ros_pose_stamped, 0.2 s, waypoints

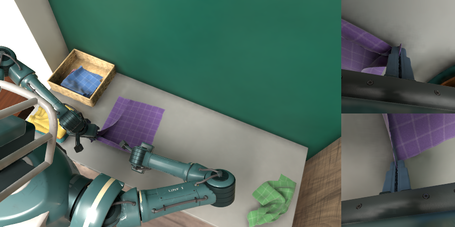R 326 -197 806, 31 6 -95, 95 1 31, 2. L 320 50 809, 17 -11 -98, -25 96 -15, 2. Base. Camera -15 -396 1911, 46 15 -88, 39 -92 5
right_pose: {position: {x: 0.3265, y: -0.1967, z: 0.8061}, orientation: {x: 0.690, y: 0.706, z: 0.129, w: 0.090}}
right_gripper: {position: 0.0018}
left_pose: {position: {x: 0.3203, y: 0.0496, z: 0.8091}, orientation: {x: -0.131, y: 0.986, z: -0.066, w: 0.079}}
left_gripper: {position: 0.0018}
base: {forward: 0.0000, left: 0.0000, turn_left: 0.000}

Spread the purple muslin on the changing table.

right_pose: {position: {x: 0.3265, y: -0.1971, z: 0.8060}, orientation: {x: 0.690, y: 0.707, z: 0.129, w: 0.090}}
right_gripper: {position: 0.0002}
left_pose: {position: {x: 0.3184, y: 0.0506, z: 0.8091}, orientation: {x: -0.061, y: 0.993, z: -0.059, w: 0.080}}
left_gripper: {position: 0.0000}
